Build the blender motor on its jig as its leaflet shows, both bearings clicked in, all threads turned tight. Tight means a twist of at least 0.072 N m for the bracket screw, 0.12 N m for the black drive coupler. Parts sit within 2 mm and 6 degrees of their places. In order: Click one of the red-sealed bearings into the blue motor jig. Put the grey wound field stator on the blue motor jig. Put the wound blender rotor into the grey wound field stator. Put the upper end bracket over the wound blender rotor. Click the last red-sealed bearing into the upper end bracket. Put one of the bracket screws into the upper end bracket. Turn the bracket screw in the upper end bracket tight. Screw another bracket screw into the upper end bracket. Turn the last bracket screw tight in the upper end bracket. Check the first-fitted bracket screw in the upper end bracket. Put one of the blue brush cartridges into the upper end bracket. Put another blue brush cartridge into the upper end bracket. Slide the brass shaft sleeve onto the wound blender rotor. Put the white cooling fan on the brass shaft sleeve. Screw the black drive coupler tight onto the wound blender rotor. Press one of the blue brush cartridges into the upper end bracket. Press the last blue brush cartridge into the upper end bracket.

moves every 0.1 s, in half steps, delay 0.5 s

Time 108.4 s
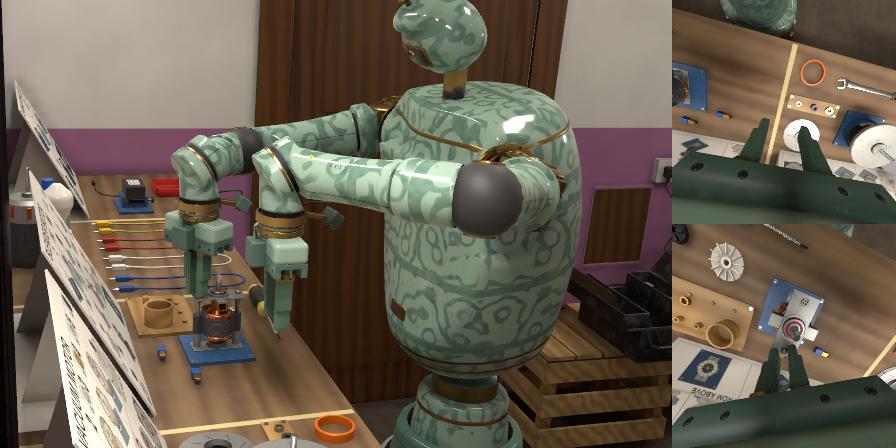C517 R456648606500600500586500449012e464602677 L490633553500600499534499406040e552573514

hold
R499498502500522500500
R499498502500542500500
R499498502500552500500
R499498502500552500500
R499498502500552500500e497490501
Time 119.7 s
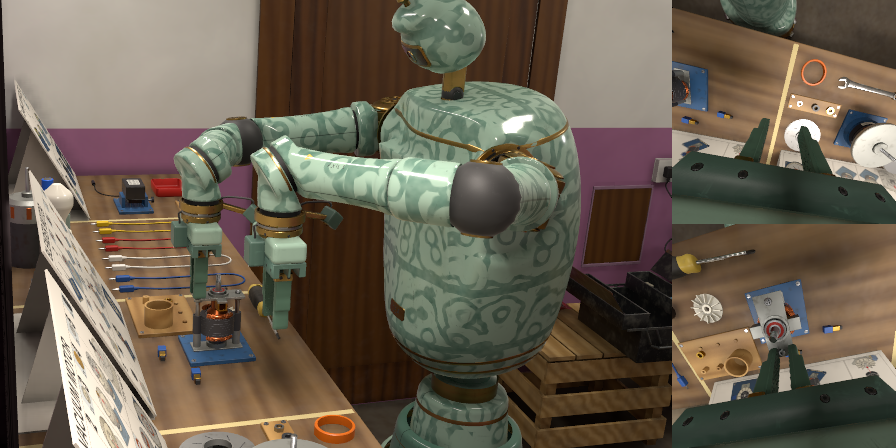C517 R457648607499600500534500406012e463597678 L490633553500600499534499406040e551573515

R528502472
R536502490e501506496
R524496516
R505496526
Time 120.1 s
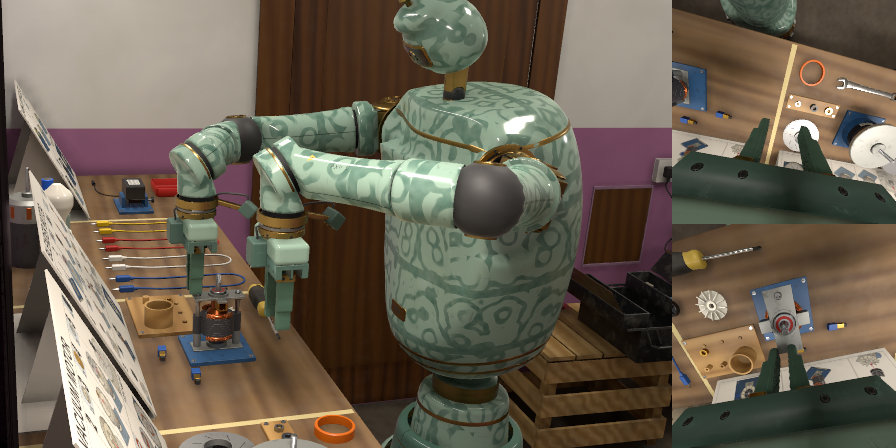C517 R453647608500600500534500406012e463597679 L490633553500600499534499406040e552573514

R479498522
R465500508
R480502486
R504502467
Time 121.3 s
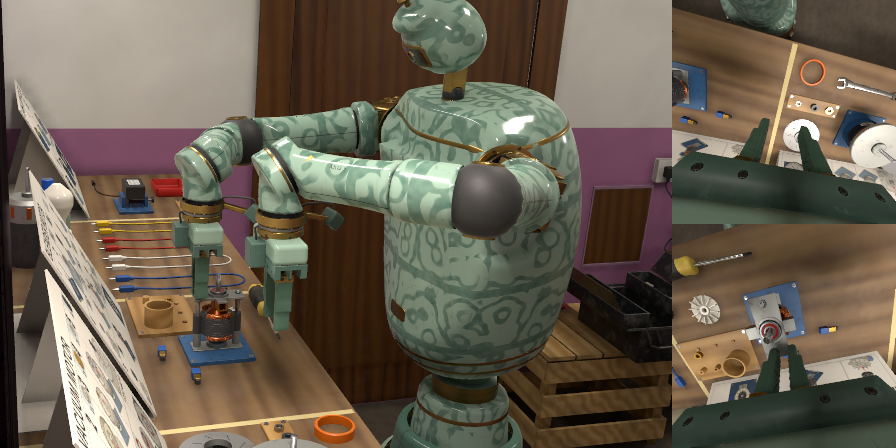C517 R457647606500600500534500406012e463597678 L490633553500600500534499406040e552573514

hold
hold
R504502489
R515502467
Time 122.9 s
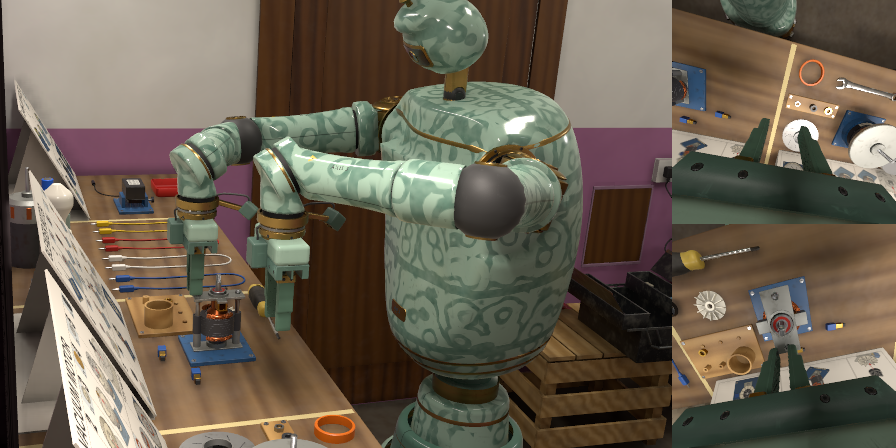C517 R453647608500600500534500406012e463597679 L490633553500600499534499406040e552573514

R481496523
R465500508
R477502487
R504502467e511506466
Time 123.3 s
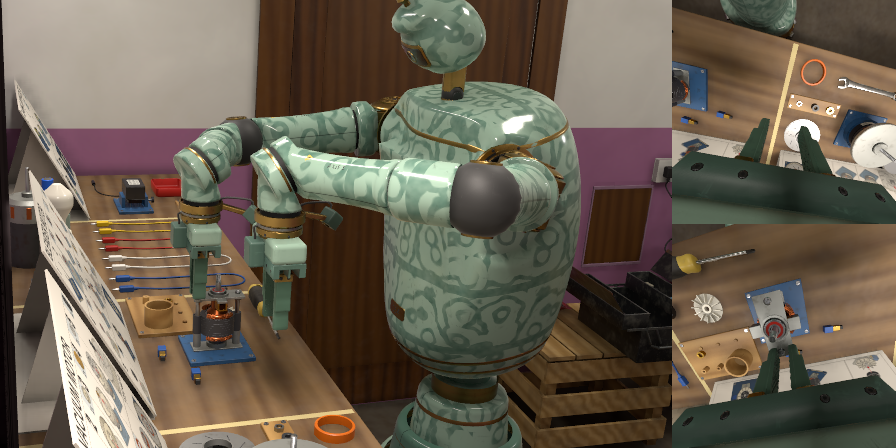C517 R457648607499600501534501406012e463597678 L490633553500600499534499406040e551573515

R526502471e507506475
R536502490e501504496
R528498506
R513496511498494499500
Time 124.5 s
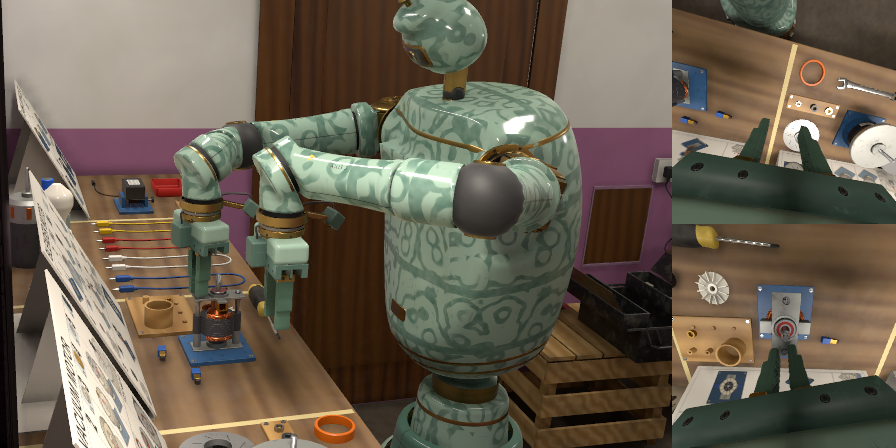C517 R455648607500600500571500429012e463600678 L490633553500600499534499406040e552573514

R499500502
hold
hold
R500498500500500500513
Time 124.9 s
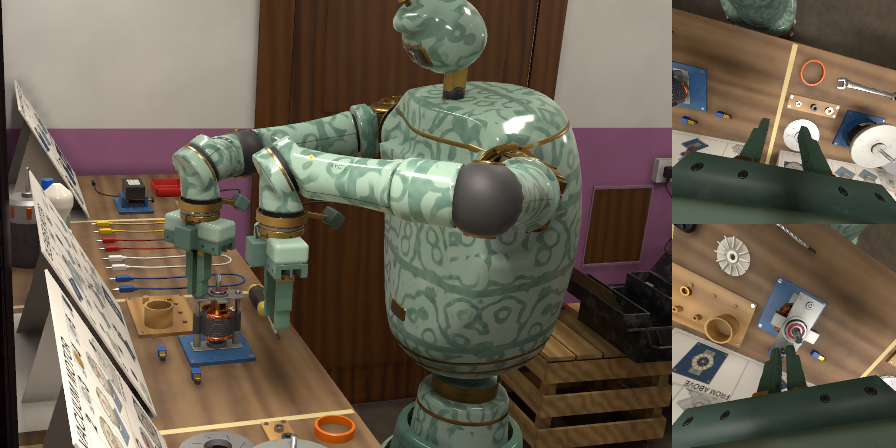C517 R456647606500600500587500450007e464603677 L490633553500600499534499406040e552573514

R499496502
hold
hold
hold
R500502500
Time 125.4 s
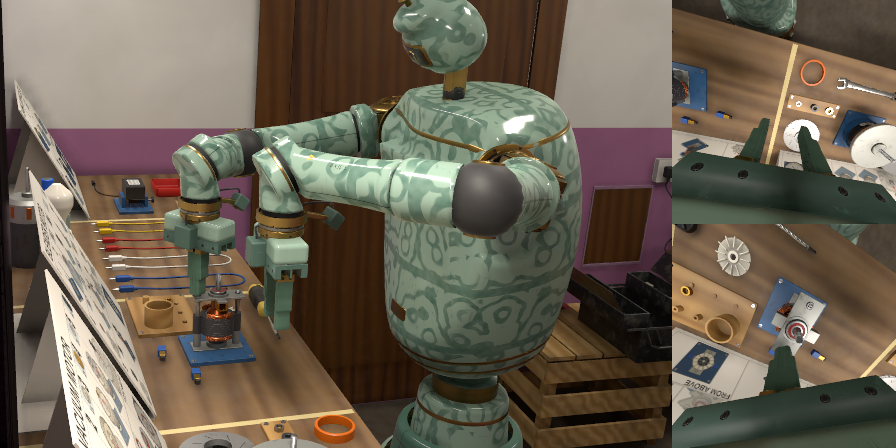C517 R455647606500600500587500450003e464603677 L490633553500600499534499406040e552573515

R500504500
R502504501
hold
hold
R500502500500500500487
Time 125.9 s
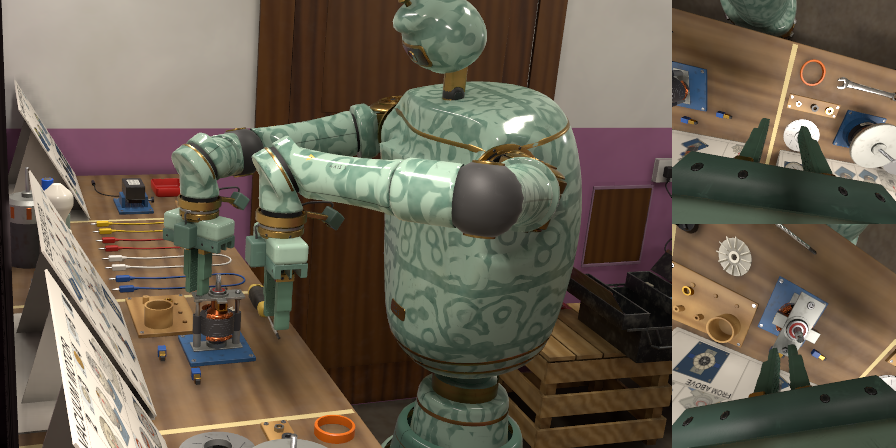C517 R455647607500600500587500450013e464602678 L490633553500600499534499406040e552573515

hold
R497500501501502503500
hold
hold
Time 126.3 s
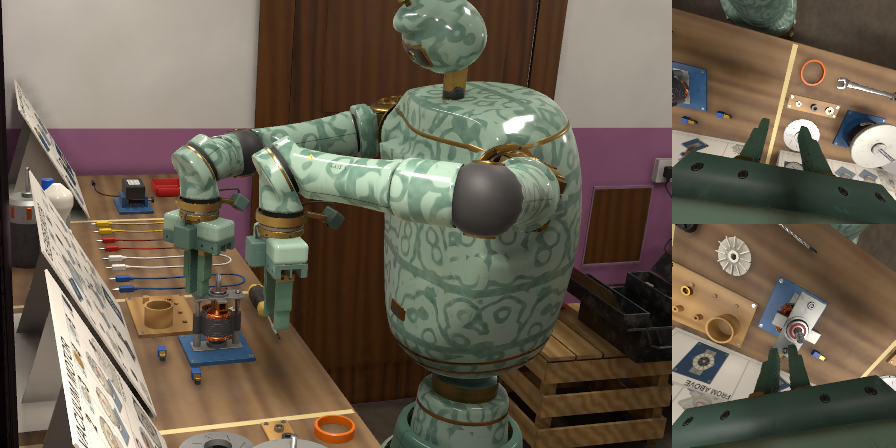C517 R455648606500600500587500450013e464603678 L490633553500600499534499406040e552573514

hold
R497498501500520500500
R497498503500542500500
R497498503499552502500
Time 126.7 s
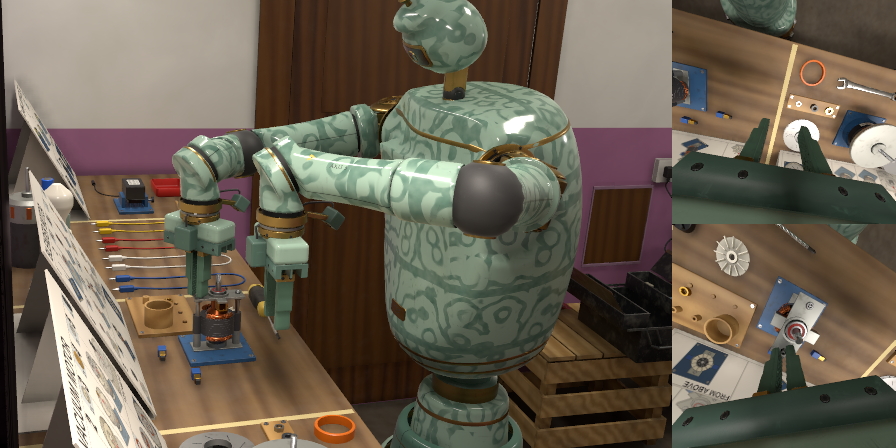C517 R456648606500600500586500450007e464603677 L490633553500600499534499406040e552573514

R497498503499554502500
R497498503502554501500e499492502
R497498503502550501500
R497498503500538500500
R497498503499526502500
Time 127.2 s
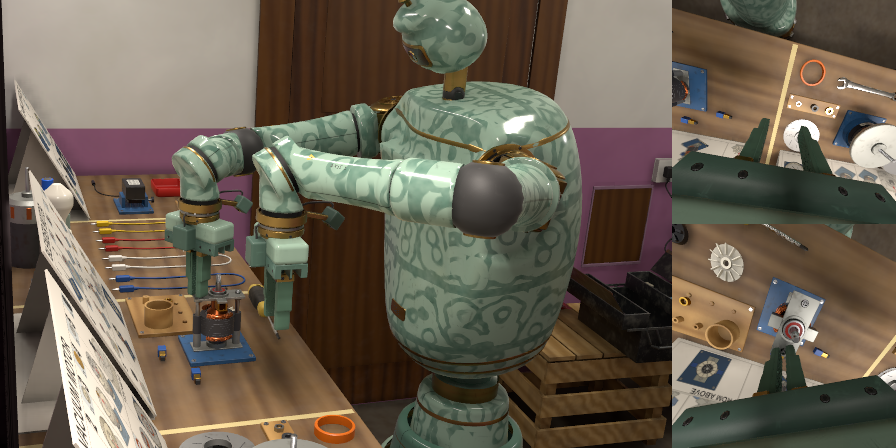C517 R456648606500600500573500431007e464601678 L490633553500600499534499406040e552573514

R497498503499520502500
R497498503502518501500
R497498503502518501500
R500500500500498500500
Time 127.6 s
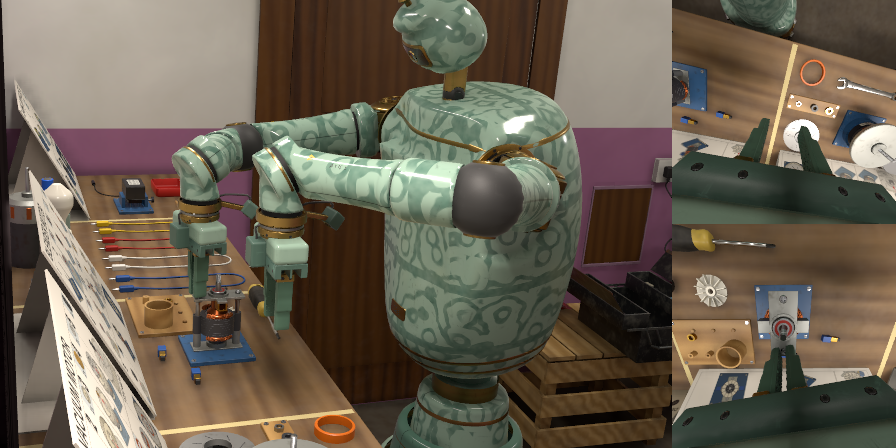C517 R455648606500600500548500412007e463599678 L490633553500600499534499406040e552573514

hold
hold
hold
hold
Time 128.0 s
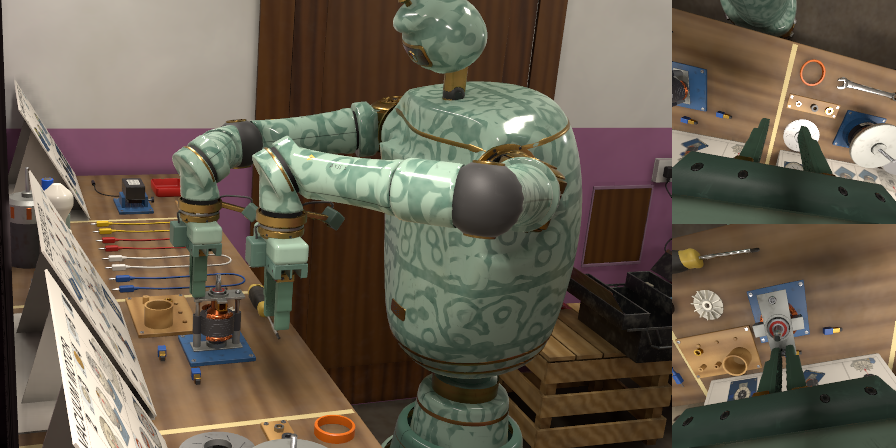C517 R455648606501600500535500406007e463598678 L490633553500600499534499406040e552573514

R499500502499520502500
R499500504499542502500
R499500504500552500500
R500500500500498500500
hold
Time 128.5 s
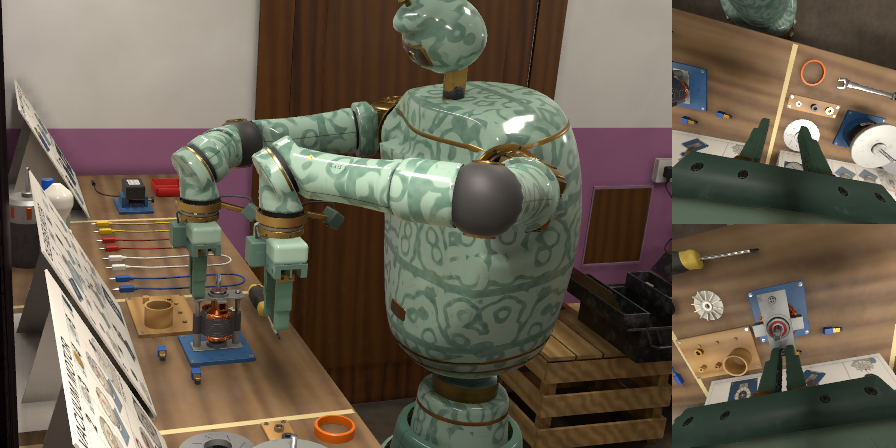C517 R455648606501600500538500407007e463598678 L490633553500600499534499406040e552573514

hold
hold
hold
R501500503500516500500
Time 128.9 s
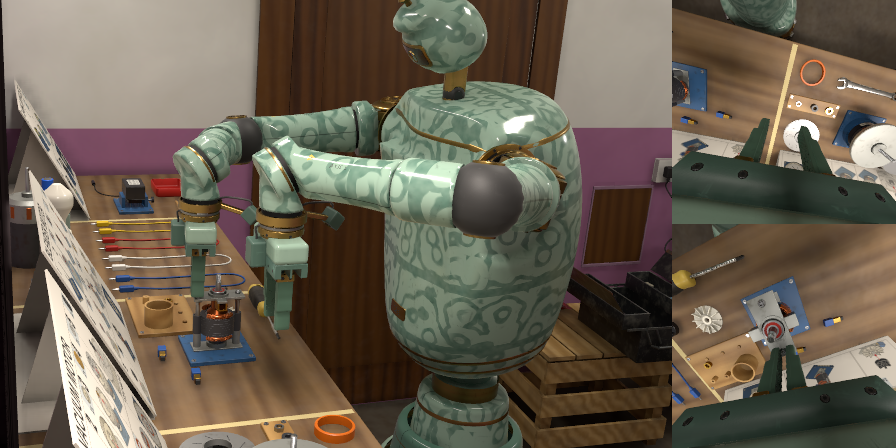C517 R455648607500600499514500401008e463596679 L490633553500600499534499406040e552573514

R501500503501534498500
R499500502501542498500
R499500502502542501500
R499500502500542500500
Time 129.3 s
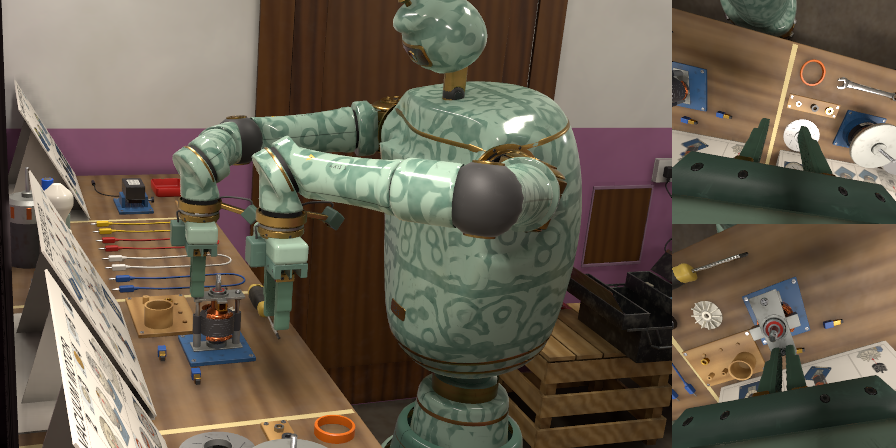C517 R455648606500600499525500403007e463597679 L490633553500600499534499406040e552573515

R501500503500542500500
R501500503500542500500
R501498503500540500510e499496502
R501498503500526500505
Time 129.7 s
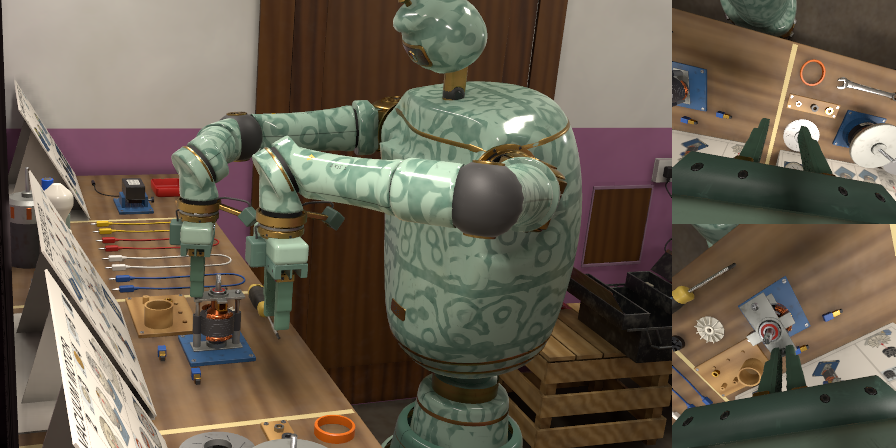C517 R455648607500600500499500400007e463594678 L490633553500600499534499406040e552573514

R501494503
R502470501
R502444501500496500500
R511438504500474500500
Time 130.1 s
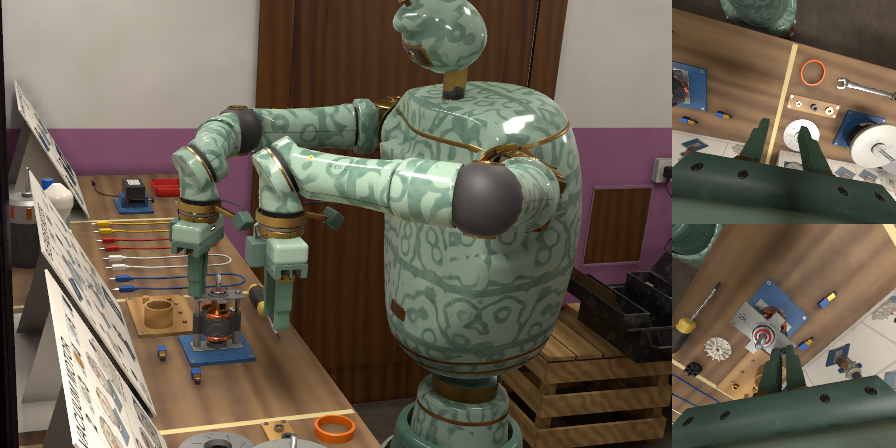C517 R455648607500600500469500405017e462592679 L490633553500600499534499406040e552573514

R522450509500450500500
R530472511500432500500
R532488512500424500500
R536498512500420500500e497526507
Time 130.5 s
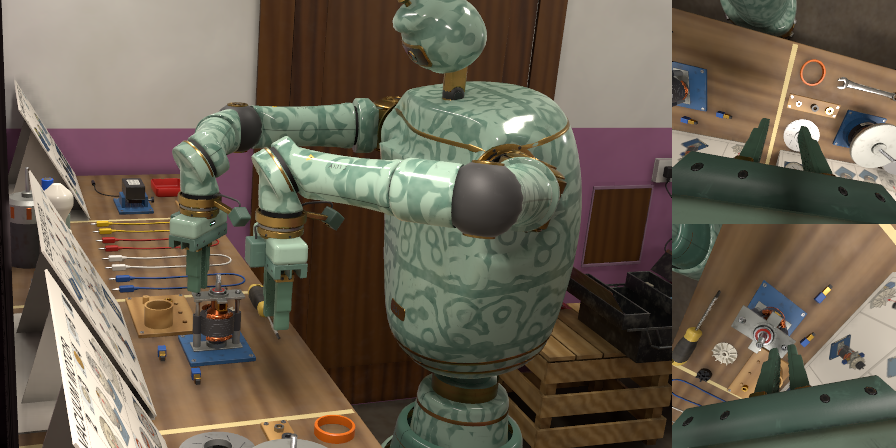C517 R455642607500600500466500406012e462588679 L490633553500600499534499406040e552573515

R536500514502418501500e498530506
R534502513502418501500e500528504
R534504513500420500500e500528504
R536512514500422500500e501536503
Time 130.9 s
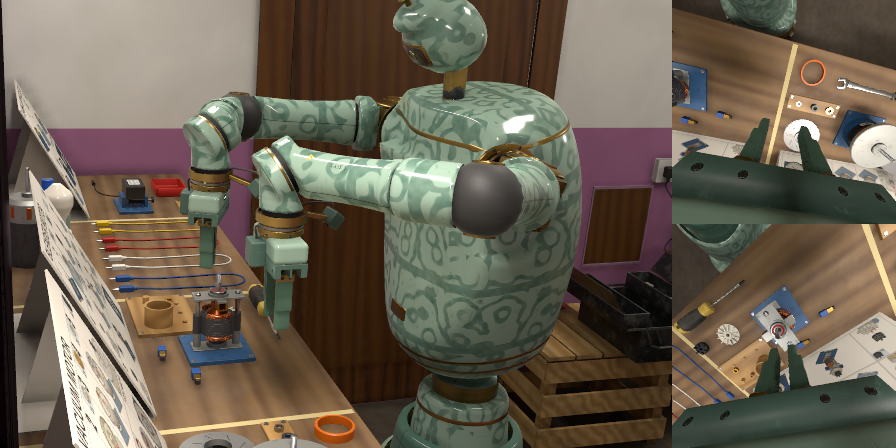C517 R461635609500600500509500400012e462587681 L490633553500600499534499406040e552573515

R532526512502428501500
R519542507502454501500
R510552502500480500500
R502546501
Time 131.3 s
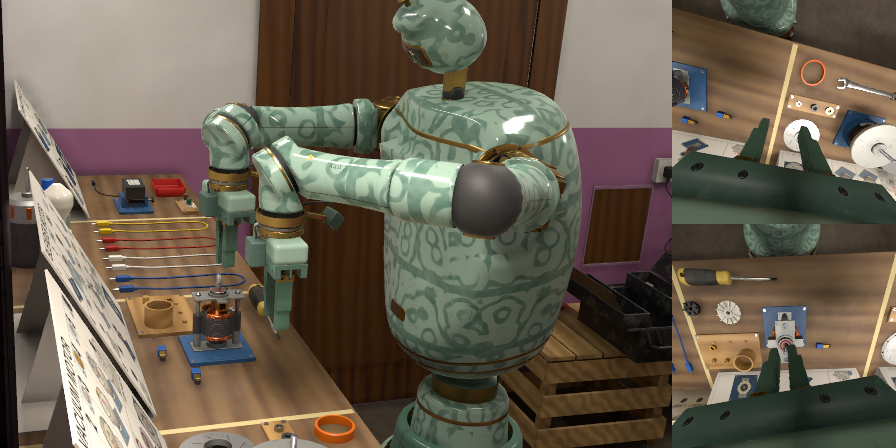C517 R468636611500600499564500423012e462593683 L490633553500600499534499406040e552573514

R500530500
R500514500
R502504501500500500488
hold
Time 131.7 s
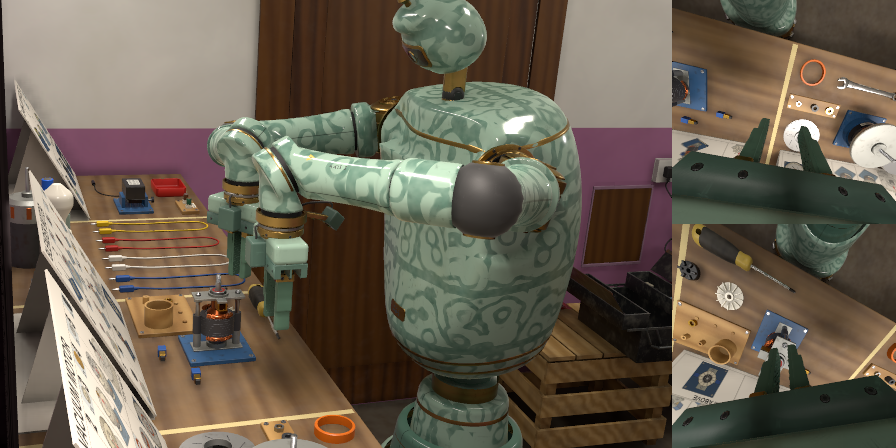C517 R472644613500600500587500450012e462602683 L490633553500600499534499406040e552573514

hold
hold
hold
hold
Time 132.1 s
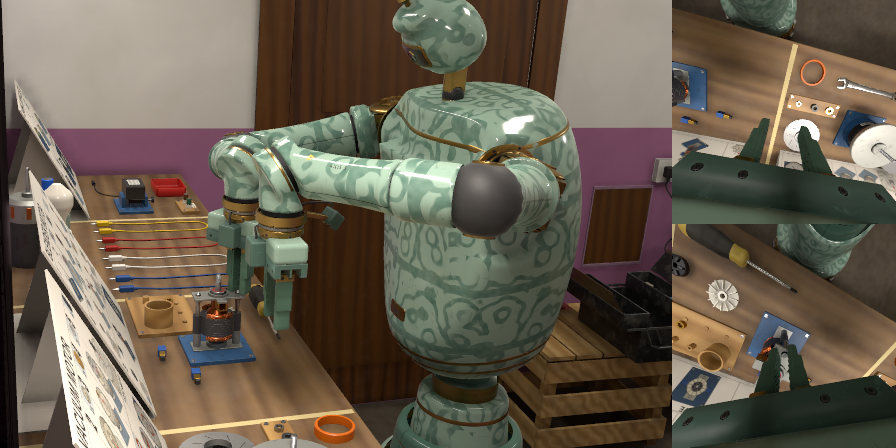C517 R472648613500600500587500450008e463606684 L490633553500600499534499406040e552573514

R502500501500522500500e500498500
R502500501500542500500
R502500501500550500500
R503500499500550500500
R502500501500538500500
R502498501500524500500e500498500
R502498501500518500500
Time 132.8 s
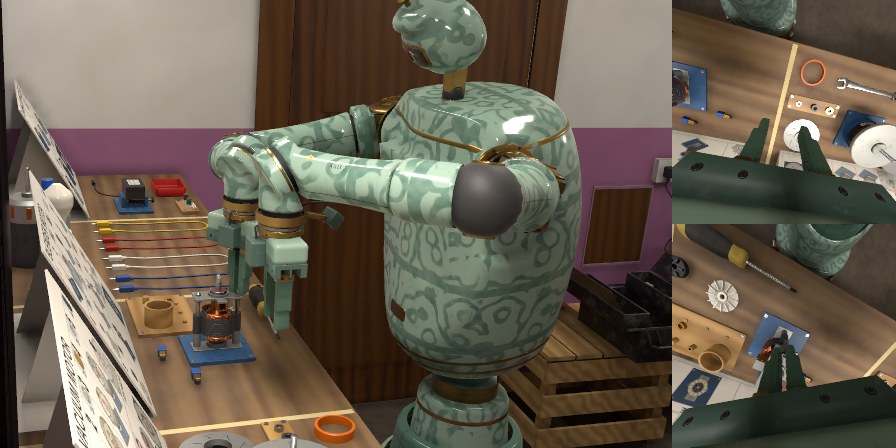C517 R472648613500600500581500442007e463605684 L490633553500600499534499406040e552573514

R502498501500518500500
R502498501500498500500
hold
hold
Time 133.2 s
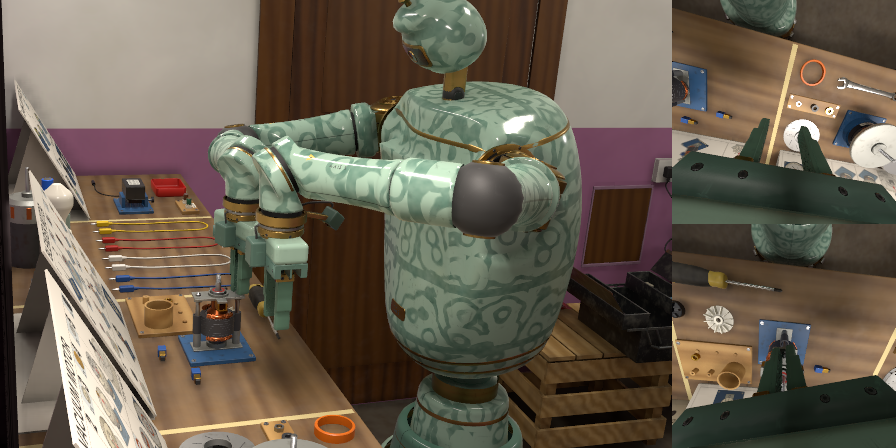C517 R472648613500600500560500420007e462602684 L490633553500600499534499406040e552573514

hold
hold
R500498500500518500500
R500500500500538500500
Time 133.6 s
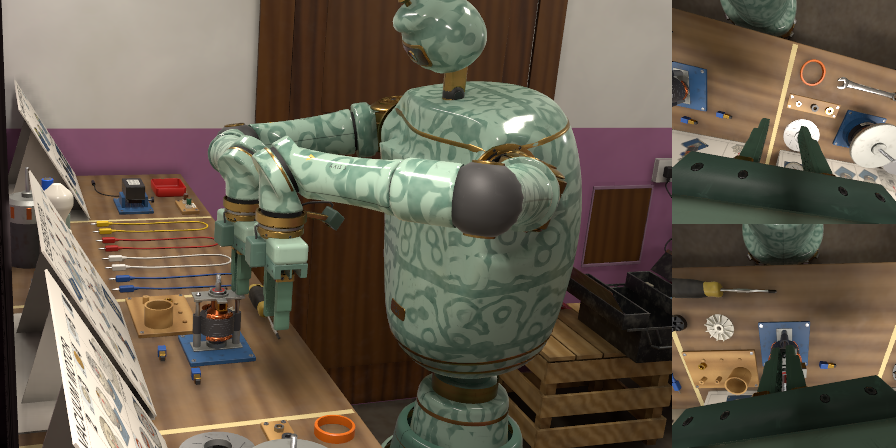C517 R472648613500600500556500417007e462602684 L490633553500600499534499406040e552573515

R500500500500548500500
R500500500500548500500e497490501
R500500500500550500500
R500500500500548500500
R500500500500548500500
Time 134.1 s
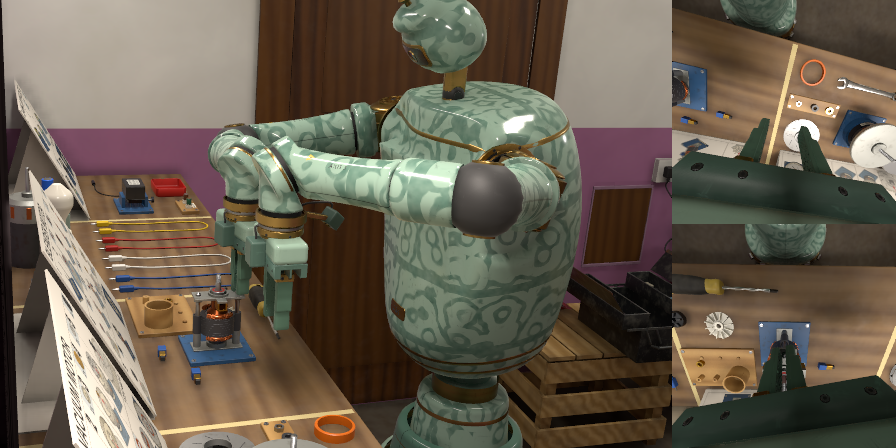C517 R472648613500600500550500413007e462600684 L490633553500600499534499406040e552573515

R500500500500548500500
R502500501500548500500e499488502
R502500501500546500510
R501500503500530500505
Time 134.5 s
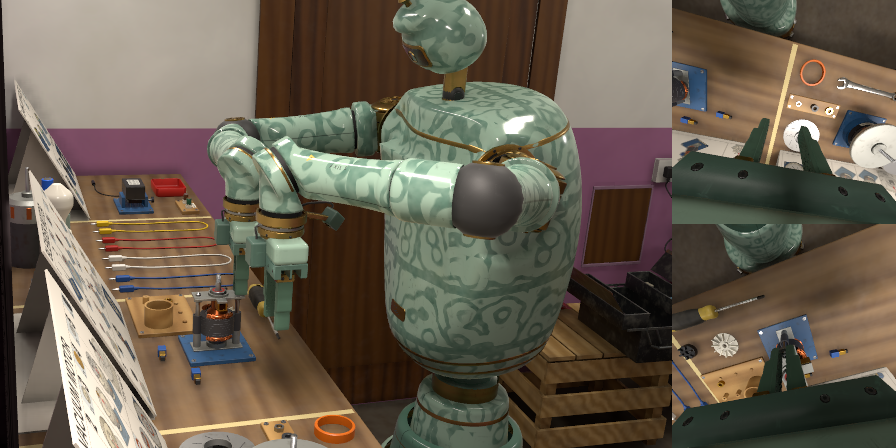C517 R472648612500600500517500401007e462597684 L490633553500600499534499406040e552573514

hold
hold
hold
R500498500
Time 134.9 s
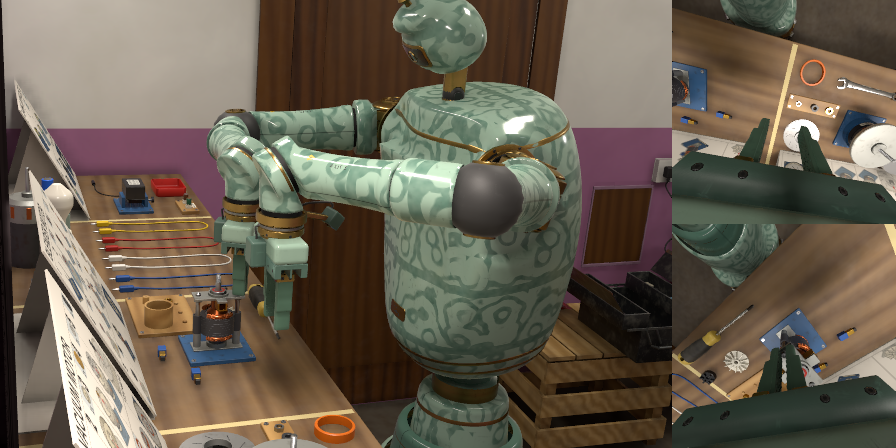C517 R472648612500600500482500402007e461594684 L490633553500600499534499406040e552573514

hold
hold
hold
L489512513500520500500
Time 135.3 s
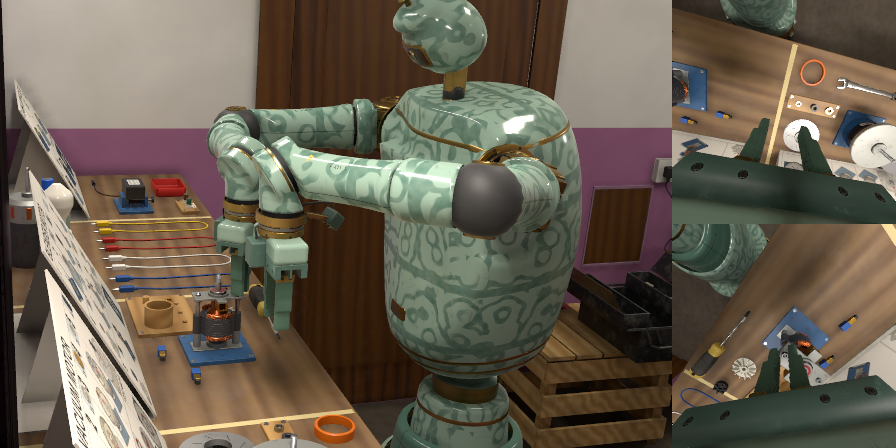C517 R472648612500600500473500404013e461594684 L490633553500600499534499406040e552573514

R500494500 L475526527500540500497
R499470502 L461540541500558500500
R498446506500500500503 L452546546500568500500
R489438528500498500500 L451550550500574500500
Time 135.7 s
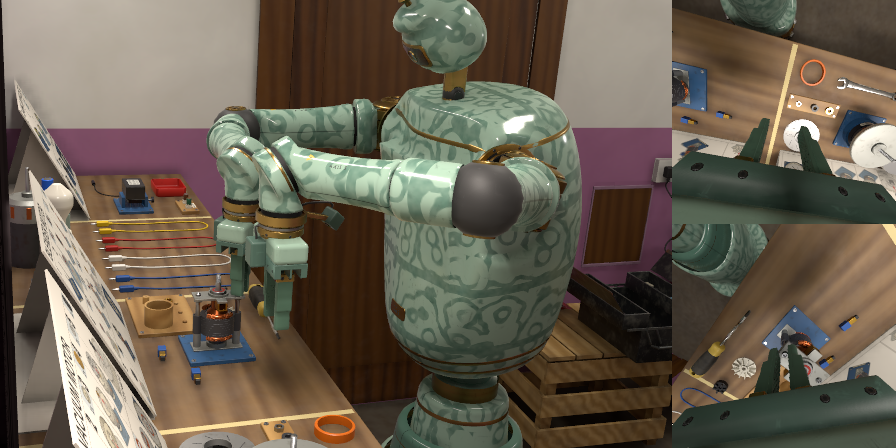C517 R472648612500600500473500404013e461593684 L490633553500600499534499406040e552573515

R478448558500494500505e491472557 L453550551499574502497
R464468589500492500500e490492593 L451550550501574503500
R455486607500490500504e495504609 L451550550501574503500
R451494616501490498500e503510617 L451550550500576500500
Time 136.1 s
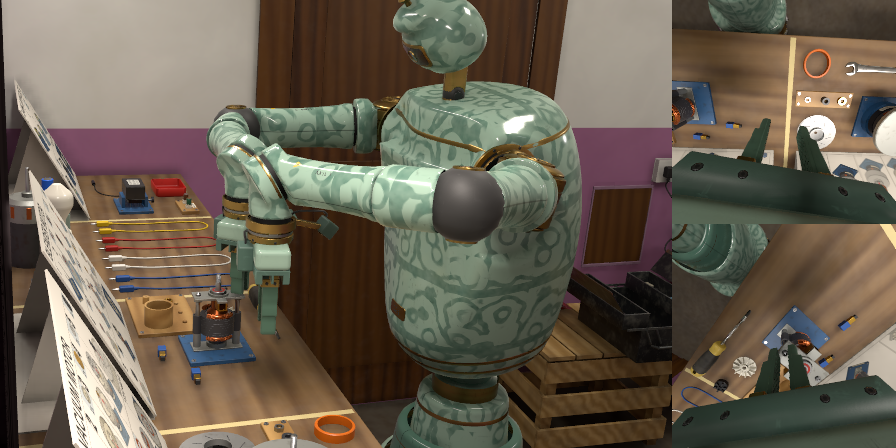C517 R472644612500600500473500404015e461589684 L484640559501600499503499400037e541578518

R453498619503490499505e512512616 L451550550499576502496
R451498616502490501500e520512610 L451548550499574502500
R451498616502490501504e528512607 L454546547499568502500
R452496619503490499500e534510601 L462538537501556503500
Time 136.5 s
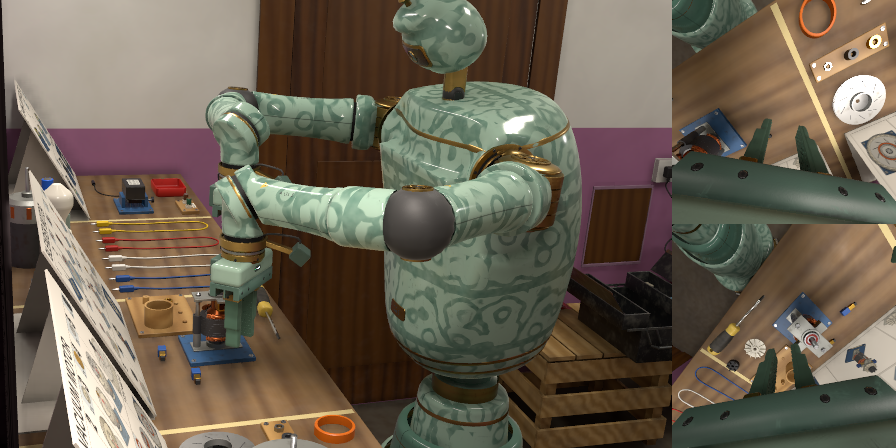C517 R466635626499600500477499403025e460586701 L474650569500600500452500412034e529588526

R452496619503490499504 L473526526501542503500
R452496614502490501500 L486514514499524502500
R457498608502490501500
R465498587502492501500
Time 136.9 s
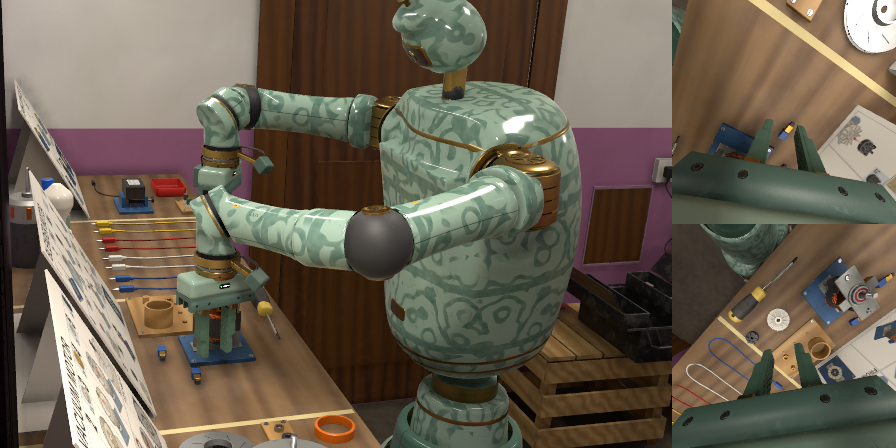C517 R456634650499600499485499401034e464588724 L464661580500600499414500449030e519598537

R475498561502494501500
R488498532 L501498498
R498500512500500500503
hold
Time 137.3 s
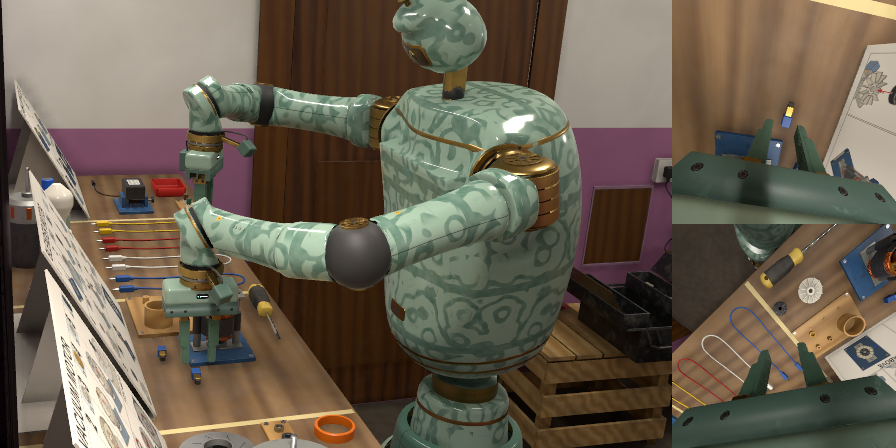C517 R446633674500600499492499400038e472590743 L459666585500600500404500473030e517602541

hold
hold
hold
hold
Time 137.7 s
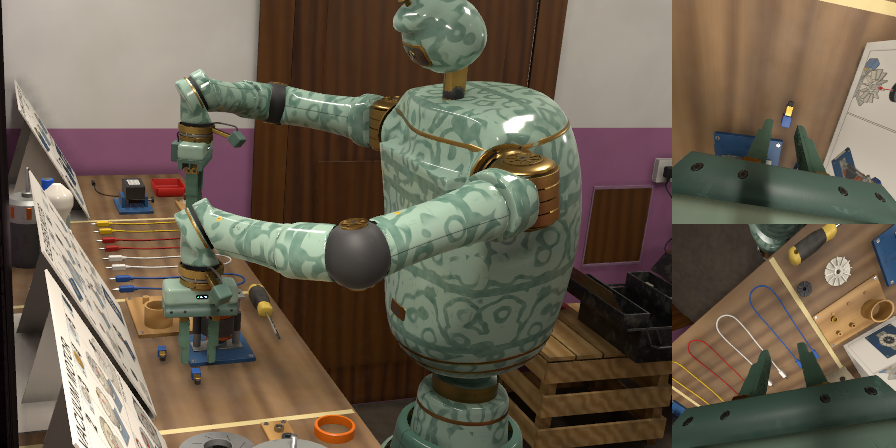C517 R442633684500600500495500400038e476590748 L459666585499600500404499473030e517602541

hold
R501500498
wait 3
L498514499501498498500
L496530499501496498500
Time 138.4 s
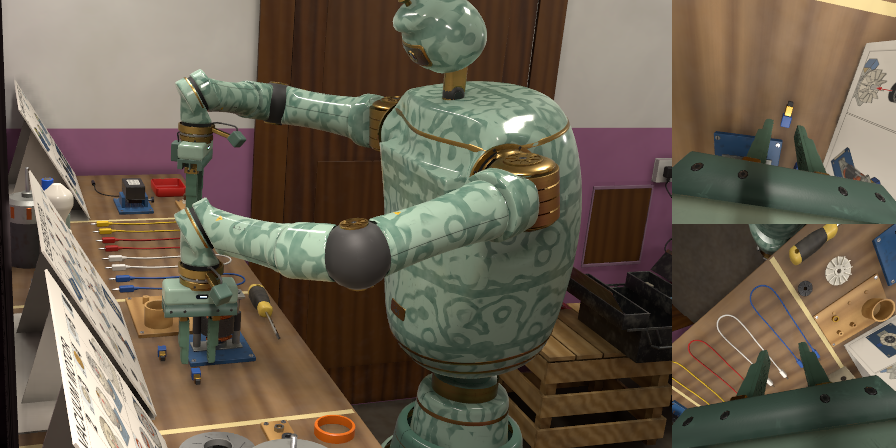C517 R442633684500600500495500400041e476590747 L459666585499600500404499473030e517602541

L498532499
L500524500
L502512501
L502504501500500500476
hold
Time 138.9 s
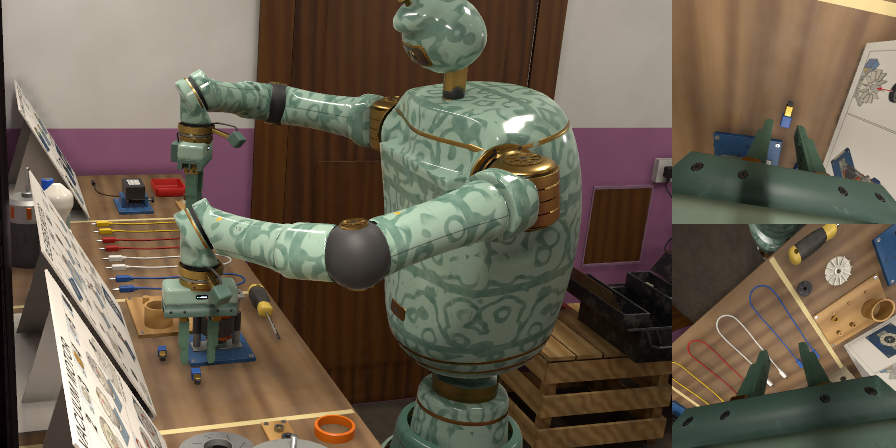C517 R442633684500600500495500400041e476590747 L459668585500600500404500472030e517604542

hold
hold
L500494500
L500472504
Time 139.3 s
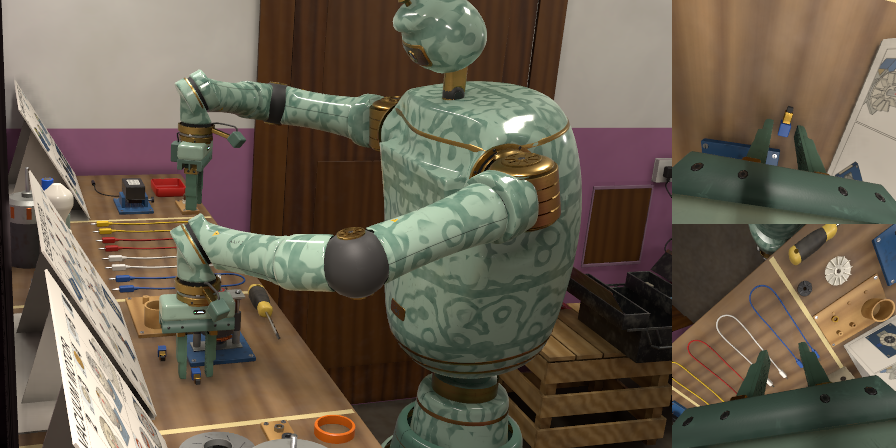C517 R442633684500600500495500400041e476590747 L458672585500600500404500471030e517606542

L500444511
L499416530
L500402551500498500500
L499396564
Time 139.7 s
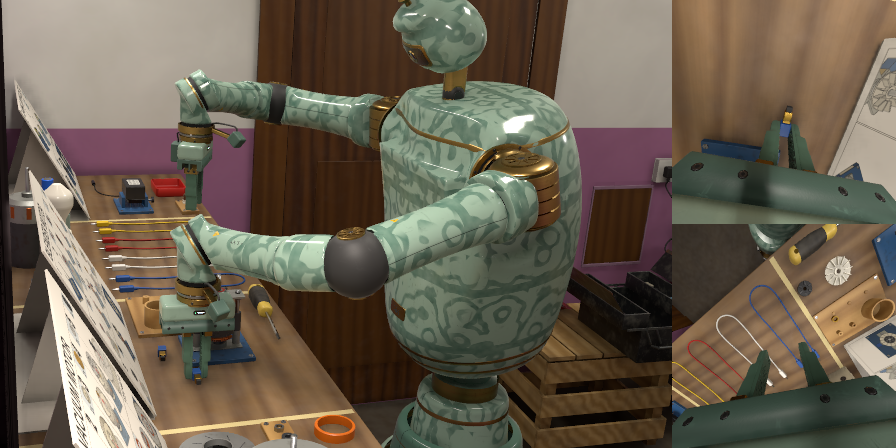C517 R442633684500600500495500400041e476590747 L458672584500600500404500471013e517606542

L498398568501498498500
L498406572501496498500
L497420580
L498456595500496500500
